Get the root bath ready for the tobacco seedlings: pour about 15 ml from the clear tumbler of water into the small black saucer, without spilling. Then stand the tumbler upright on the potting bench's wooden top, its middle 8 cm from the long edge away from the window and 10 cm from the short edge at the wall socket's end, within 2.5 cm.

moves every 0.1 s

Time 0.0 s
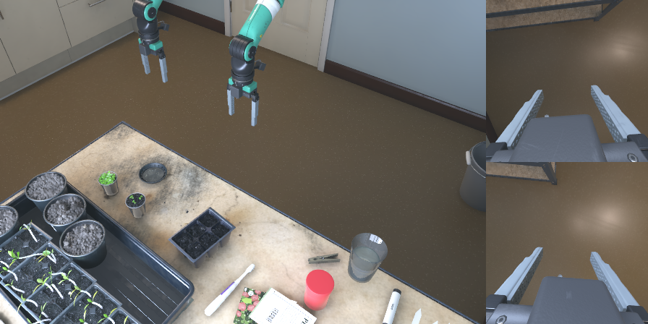C546 R417716570500600500421500561080e443612605 L496716509500600500421500561080e522612544

hold
L497501493497499502500
L493503482493499505500e508513506
Re500500500 L497503470489496508500e518524511
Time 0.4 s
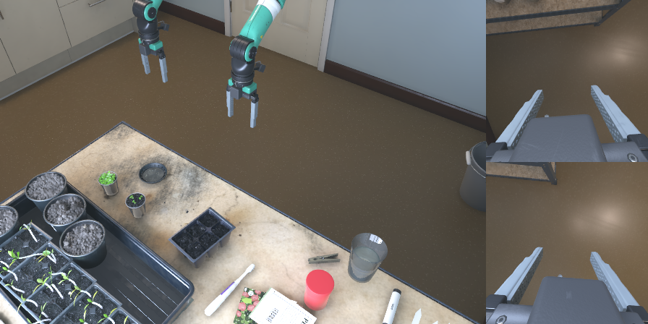C546 R417716570500600500421500561080e443612605 L495717506497600496420500560080e523613544

L506502463488494509500e525529512
L517498458487491509500
L525496453486489509500
L530492451484487509500
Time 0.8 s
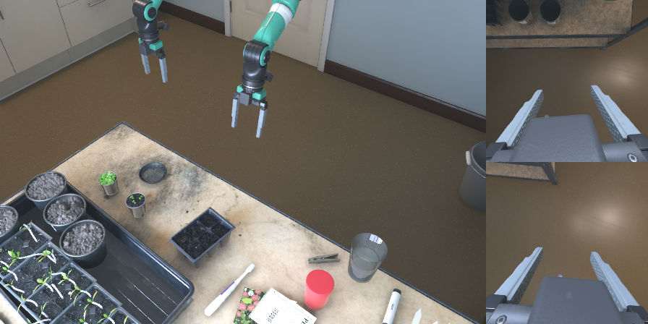C546 R417716570500600500421500561080e443612605 L500716492488597481414500552080e532622548

L534488451483487509500
L537484455482487508500
L540480458482487508500
L542476462482487507500
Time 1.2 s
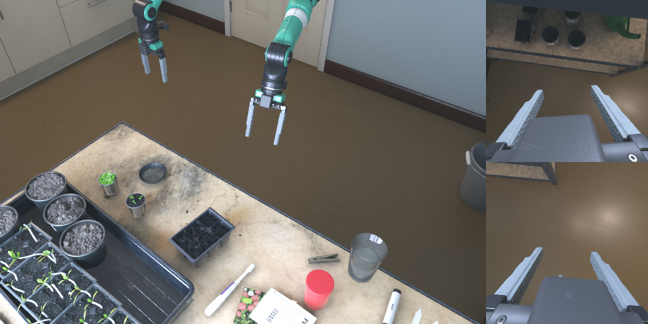C546 R417716570500600500421500561080e443612605 L512711477483590460408500538080e542630553

L544472465481488507500
L545469469481488506500
L547466473480488505500
L547462477480488504500
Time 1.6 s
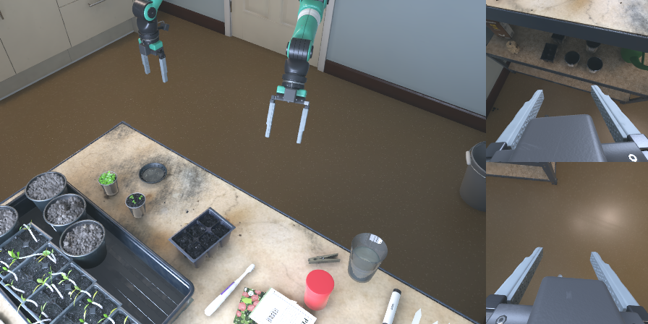C546 R417716570500600500421500561080e443612605 L527701467484578440403500525080e551635560

L548459481480489504500
L545459486481490503500
L542461490483491503500
L533468494486492502500
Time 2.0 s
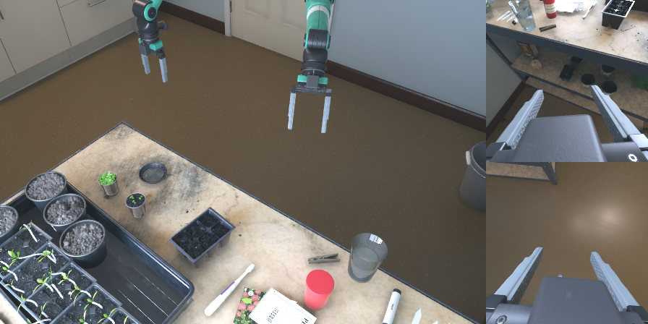C546 R417716570500600500421500561080e443612605 L541687462488564424401499515080e556639569

L525475496489494501500
L515485497493496500500
hold
L503497499
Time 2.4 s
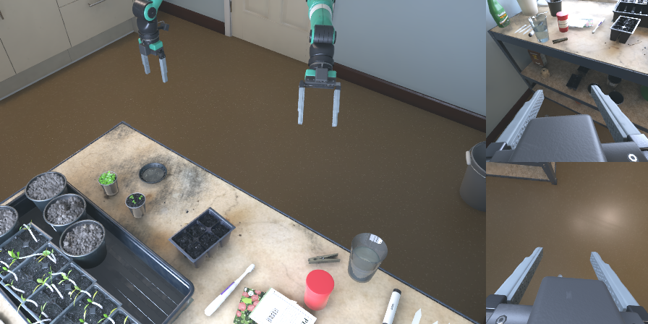C546 R417716570500600500421500561080e443612605 L546682461492557419401500510080e558641572

hold
hold
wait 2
B504505500
B511514500
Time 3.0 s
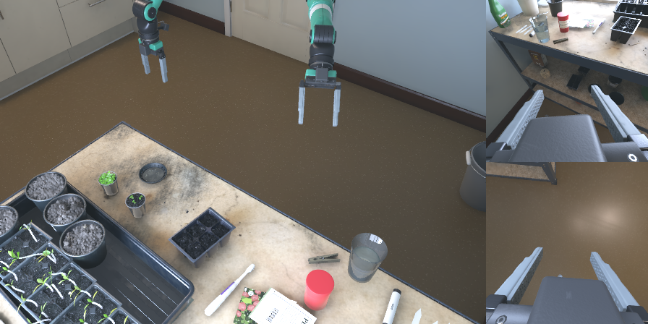C546 R417716570500600500421500561080e443612604 L547682461492557419401500510080e558641572

B520524500
B527532500
B532538500
B536544500
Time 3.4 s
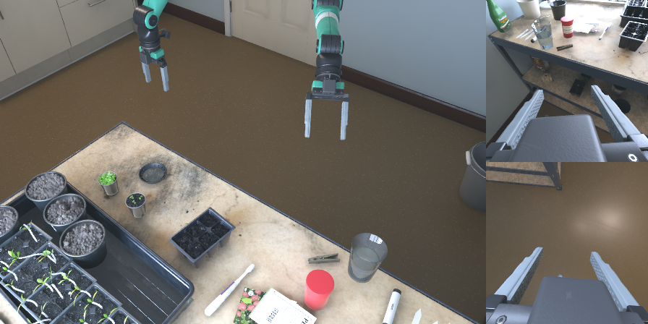C546 R420716554500600500421500561080e447612588 L550682445492557418401500510080e561641556

B540549500
B543552500
B543552500
B542550500
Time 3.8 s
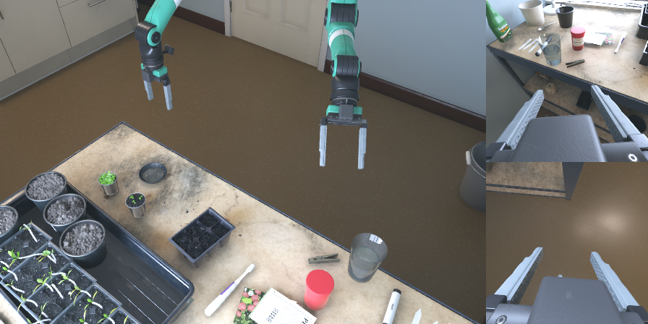C546 R427716527500600500421500561080e453612561 L557682418492557418401500510080e568641529

B540548500
B537544500
B532538500
B525530500
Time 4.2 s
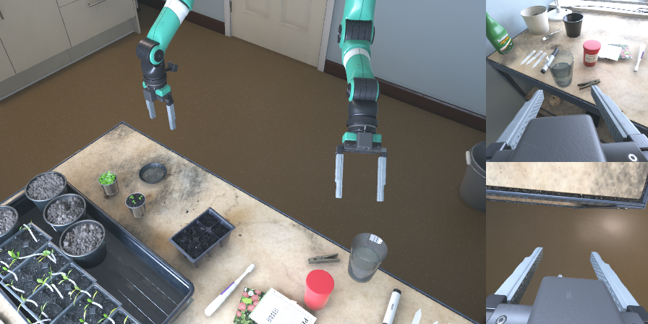C546 R432716502500600500421500561080e458612537 L562682394492557418401500510080e573641505

B518522500
B511514500
hold
hold
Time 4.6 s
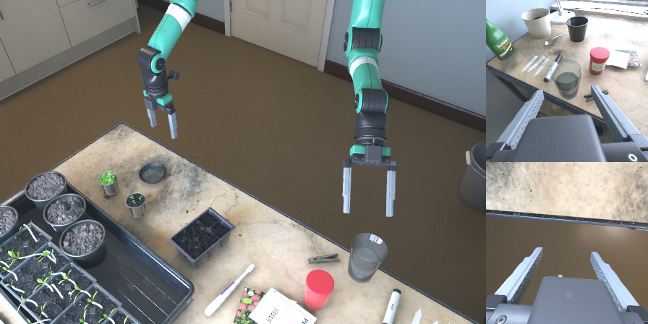C546 R434716494500600500421500561080e460612529 L564682385492557418401500510080e575641496

hold
hold
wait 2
R500501500e500501500 L500501500
R500506500e500506500 L500506500e500506500
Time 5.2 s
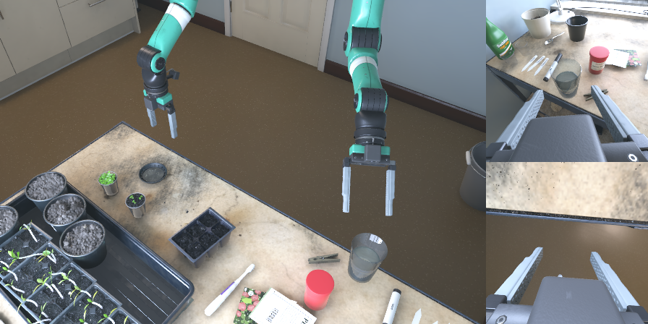C546 R434716495500600500421500561080e460612529 L564682386492557418401500510080e575641497

R500515500e501516501 L500515500e500515500
R500525500e503529504 L500525500e500522500
R500531500e504535505 L500531500e500527500
R500533500e503536504 L500532500e500529500
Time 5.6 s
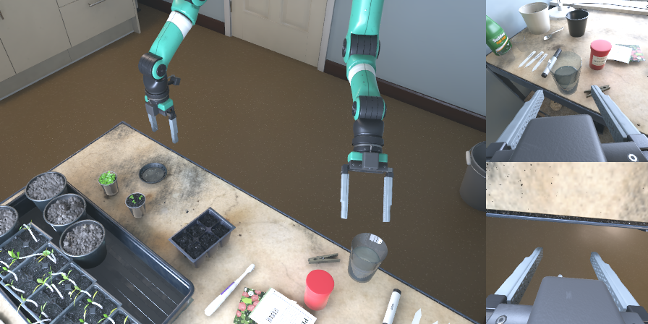C546 R434723495500600500421500561080e461620530 L564689386492557418401500510080e575647497

R500530499e500530500 L500529500e500529500
R499522499e496518495 L500521500e500526500
Re496507495
L500504500
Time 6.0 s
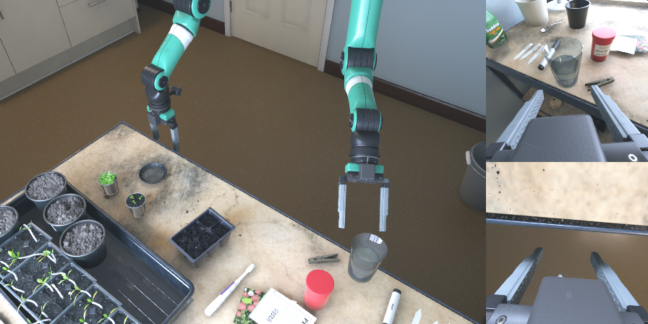C546 R434731495500600500421500561080e460627529 L564697386492557418401500510080e575655497

hold
hold
hold
hold
L500501495
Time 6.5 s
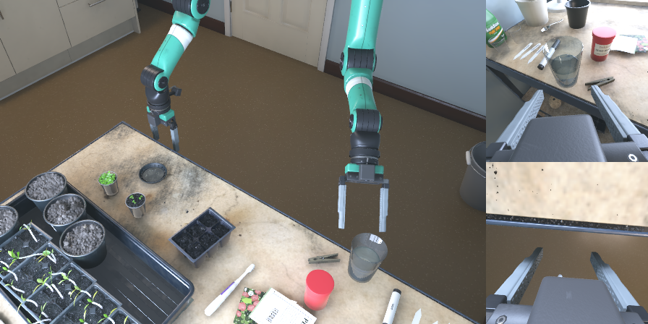C546 R434731495500600500421500561080e460627529 L564697386492557418401500510080e575656497

L499502488
L498503477
L498504469
L497505466
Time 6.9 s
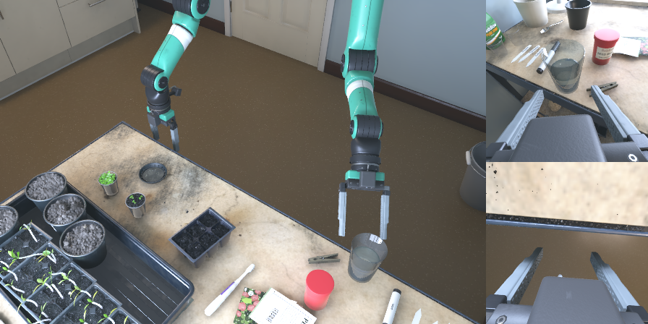C546 R434731495500600500421500561080e460627529 L563698380492557418401500510080e574654491

L498504466
L498503470
L498502474
L498501479
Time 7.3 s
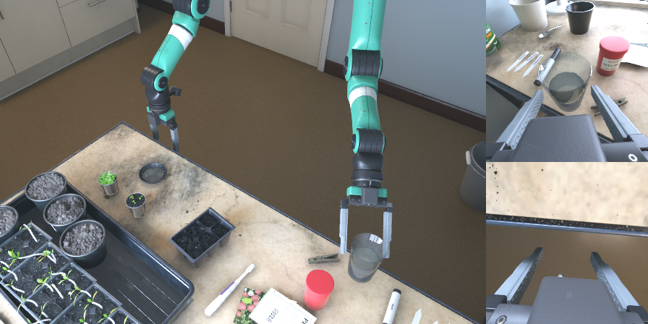C546 R434731495500600500421500561080e460627529 L563699369492557418401500510080e573648479

L498501483
L499500489
hold
hold
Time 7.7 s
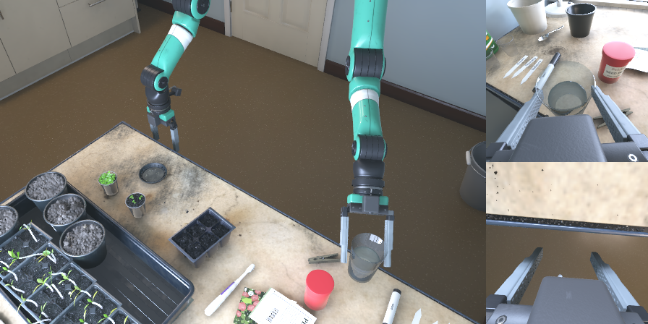C546 R434731495500600500421500561080e460627529 L562699365492557418401500510080e573644473

L500500500500500500494
hold
hold
L500500500500500500494
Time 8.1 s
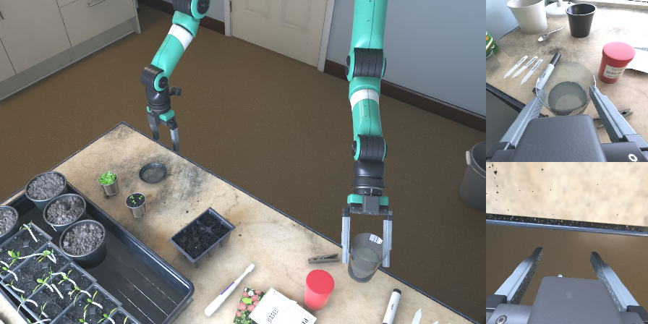C546 R434731495500600500421500561080e460627529 L562699365492557418401500510074e573644473

hold
L500500500500500500494
hold
hold
hold
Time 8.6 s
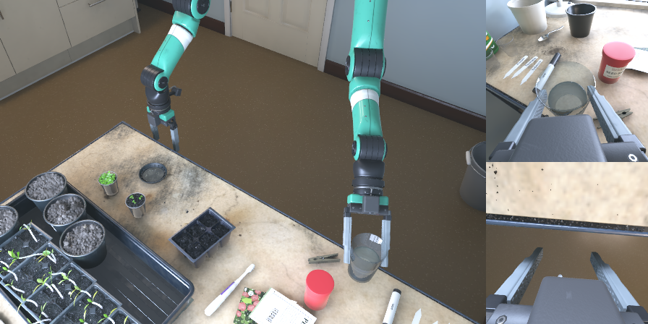C546 R434731495500600500421500561080e460627529 L562699365492557418401500510067e573644473

L500496500
L500491501
L500482503
L499477507
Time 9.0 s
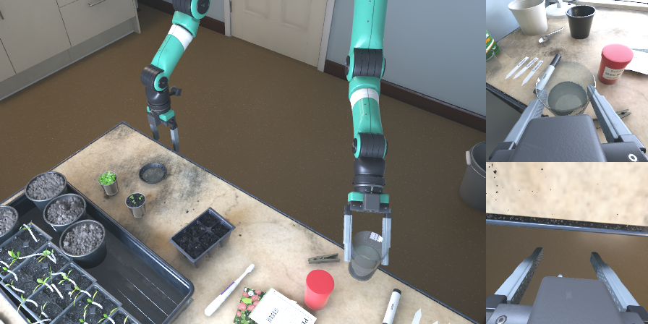C546 R434731495500600500421500561080e460627529 L562697365492557419401500510067e573645474

L496477518500501500500
L494483529500502500500
L493490535
L493496535499502500500
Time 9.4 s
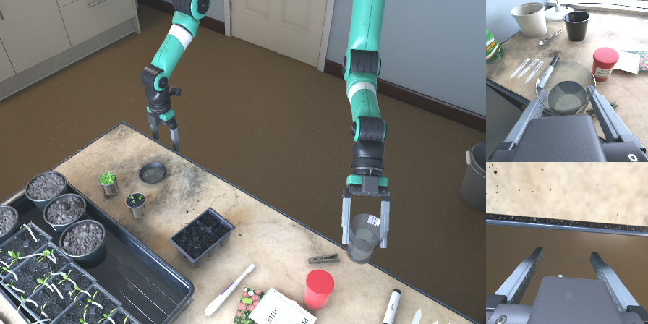C546 R434731495500600500421500561080e460627529 L561691373491558419401500511067e573651484

L493498528499502500500
L495500520
L497500511
hold
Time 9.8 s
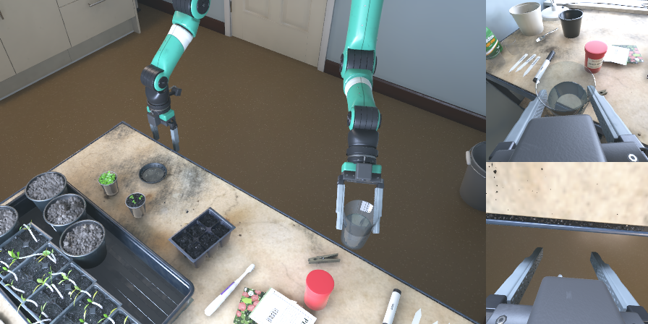C546 R434731495500600500421500561080e460627529 L559691381489557419401500513067e574654492

hold
hold
B500499500
B501494498
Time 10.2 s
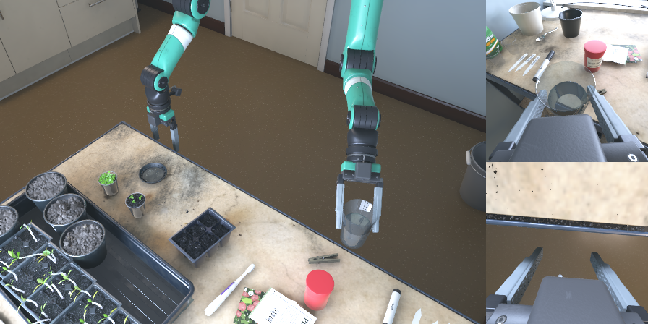C546 R434731495500600500421500561080e460627529 L559691381489557419401500513067e574654492

B502485495
B504473492
B505462489
B507453486
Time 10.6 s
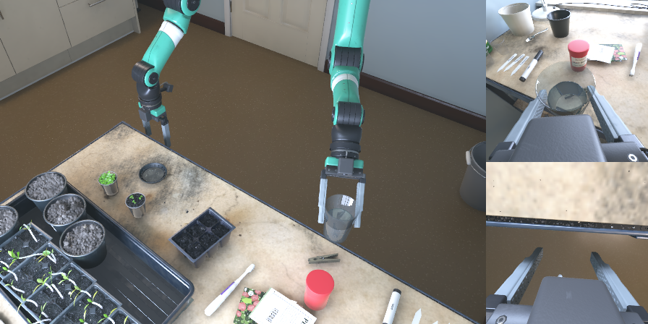C546 R424731502500600500422500563080e451627536 L547691386488557419401500515067e563654496

B508446484
B508440482
B508435481
R500500501 B509432480
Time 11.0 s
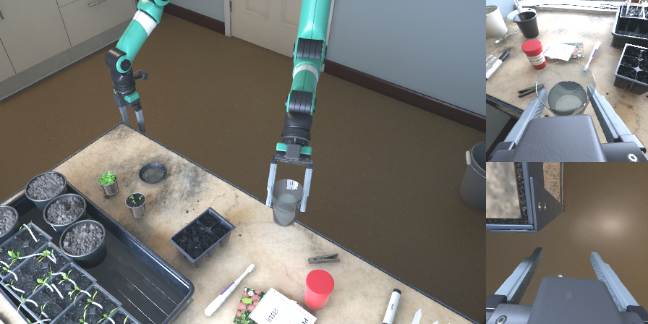C546 R400731521500600500425500566080e429627553 L517691398484557420402500520067e539654508

B510432480
B509434480
B508438481
B508444483
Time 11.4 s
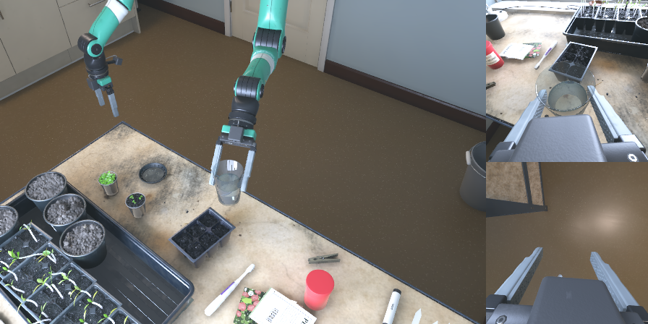C546 R374731543500600500429500571080e405627573 L483691414479557421403500526067e512654522

B507451485
B506459487
B504468490
B503479494
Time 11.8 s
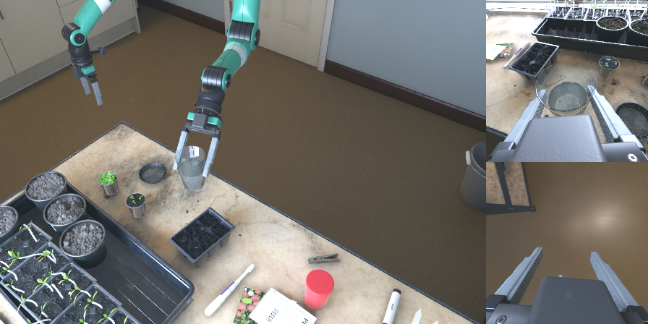C546 R358731559500600500432500573080e390627588 L462691426476557422405500530067e495654532

B502490497
hold
hold
hold
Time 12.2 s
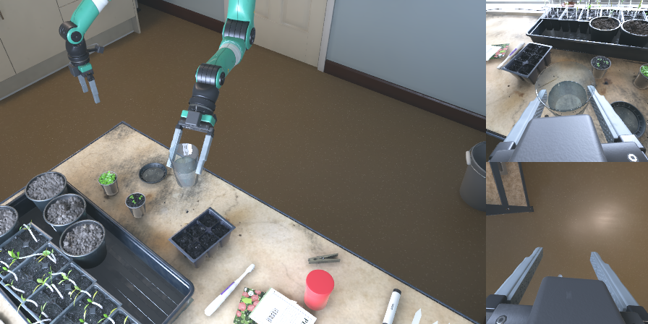C546 R356731560500600500433500574080e388627590 L459691427475557422405500530067e493654533

hold
hold
L498499501499501497500
L496499502498501494500
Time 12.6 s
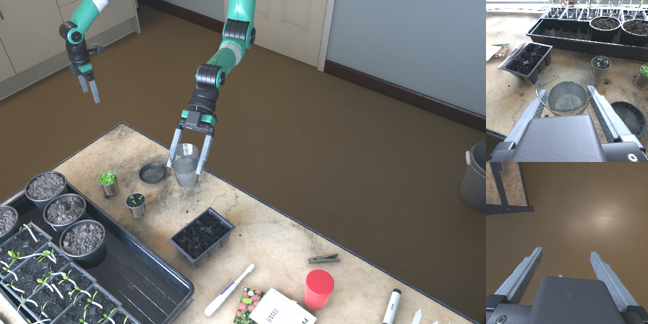C546 R356731560500600500432500574080e388627590 L459691427475557422405501530067e493654533

L492499504496502488500
L488500506494503484500
L485501507493504480500
L484502508492505479500
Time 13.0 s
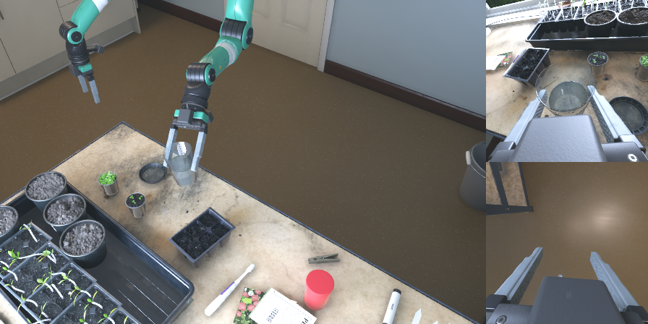C546 R356731561500600500433500574080e388627590 L456691429482556419407518533067e491654535

L484503509492505479500
L484503509492506479500
L484505510492506479500
L484505510491506479500
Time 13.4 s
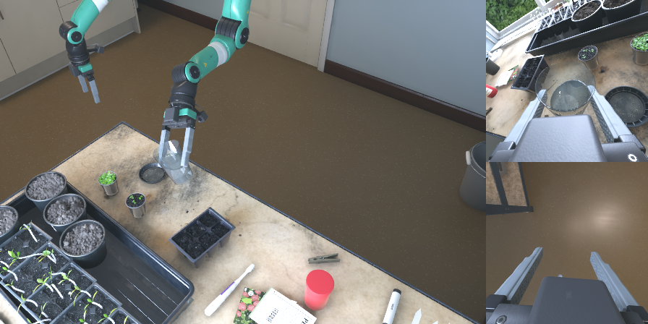C546 R356731561500600500433500574080e388627590 L451692432490552415417543535067e488654536

L485506509491505479500
L486506509490505479500
L488506507491504480500
L490506506491503482500
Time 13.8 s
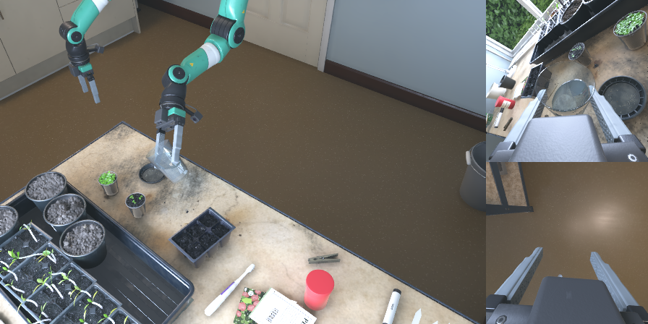C546 R356731561500600500433500574080e388627590 L446694435497544410432565534067e484654537

L493505504492501484500
L495505503492501485500
L496504502494500487500
L497503501495500490500
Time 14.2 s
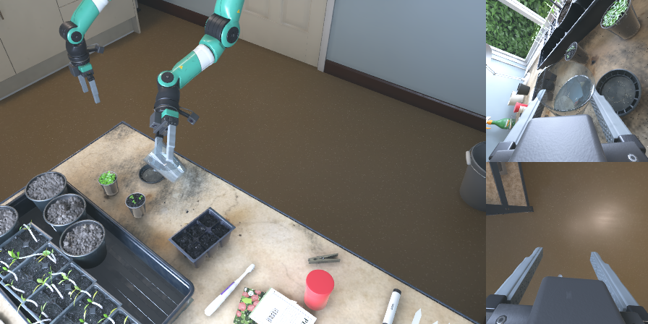C546 R356731561500600500433500574080e388627590 L444696436503535406445579528067e480652536

L498501501496500493500
L499500501497500495500
L499500500498500496500
L499500500
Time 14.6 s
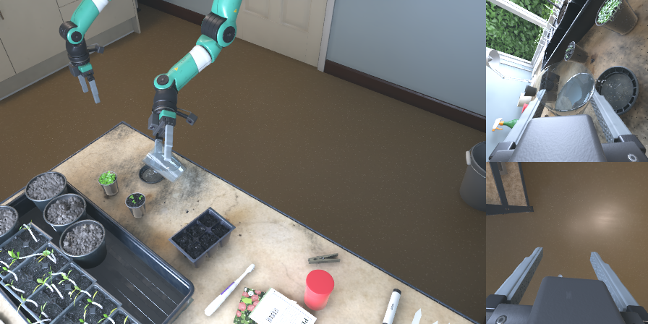C546 R356731561500600500433500574080e388627590 L443696436505531405451583525067e478651535

L499500500499500498500
hold
L500500500499500498500
hold
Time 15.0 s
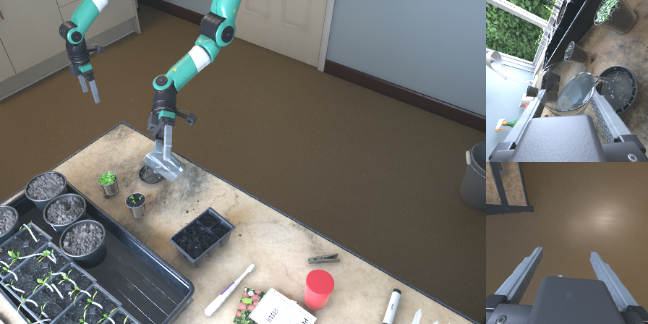C546 R356731561500600500433500574080e388627590 L443697436506530405452585524067e477651534

L500499500
L500499500499500499500
L499499500499500498500
L499499500500500499500
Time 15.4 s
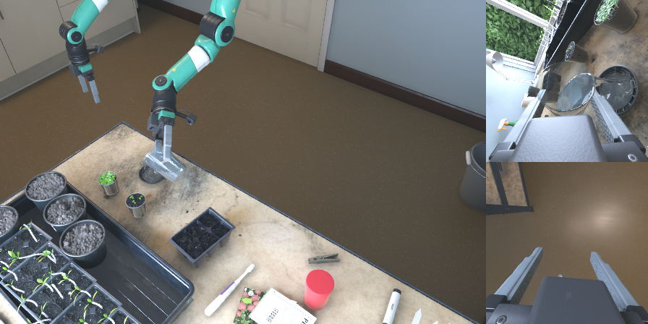C546 R356731561500600500433500574080e388627590 L443696436507529405454585523067e477651534

L499498500502500504500
L498497501505500510500
L498496502507500515500
L496494502509500518500
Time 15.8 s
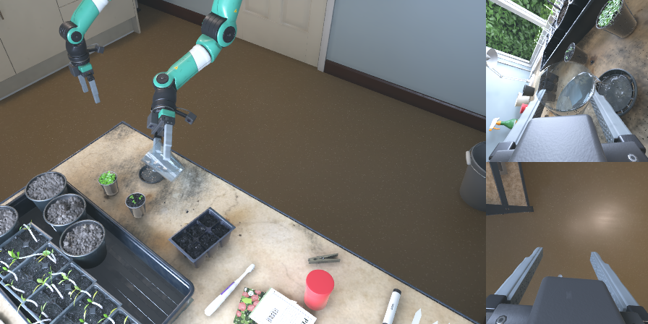C546 R356731561500600500433500574080e388627590 L443696436504534406447580527067e479652535

L496493502509500520500
L495492502509500520500
L495493502509500520500
L496493502510500520500
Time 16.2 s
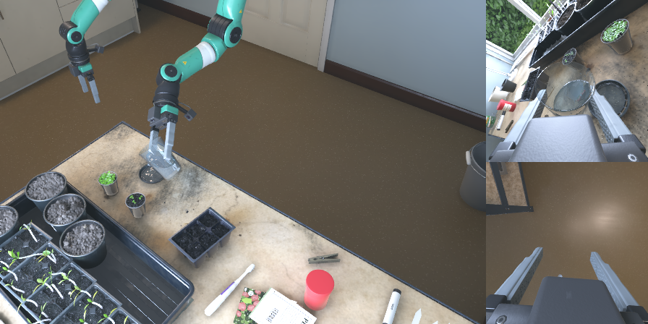C546 R356731561500600500433500574080e388627590 L441694437495544411430563535067e483654538

L496494501510501520500
L497494501510501520500
L497495501510500520500
L497496501510500520500
